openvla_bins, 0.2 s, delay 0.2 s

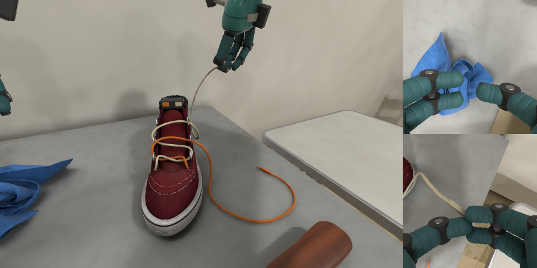R 63 -150 405, -8 59 81, 60 -62 51, 0, tips 0 -6 129, 12 4 130, -12 3 130. L -257 -16 219, -2 77 63, 58 52 -62, 11, tips 0 14 129, 12 -14 131, -12 -13 131. Base. Head -12 30. Camera 1059, 0 -86 -50

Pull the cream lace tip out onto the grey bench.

132 156 144 115 162 164 0 128 128 128 128 128 128 128 128 128 128 127 128 129 128 128 22 128 128 128 128 128 128 128 128 128 128 128 128 128 128
